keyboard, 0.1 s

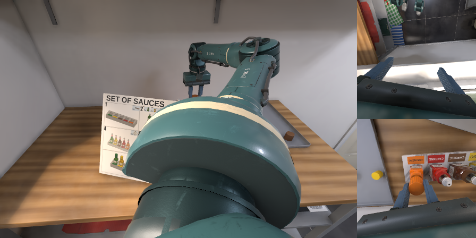R 78 374 680, -1 100 1, -97 0 -24, 33. L -463 144 -165, 0 100 0, -25 0 -97, 110. Base. Head -76 36. Camera 1398, 0 59 81, 100 0 0

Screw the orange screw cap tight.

R> f1 e10 x6
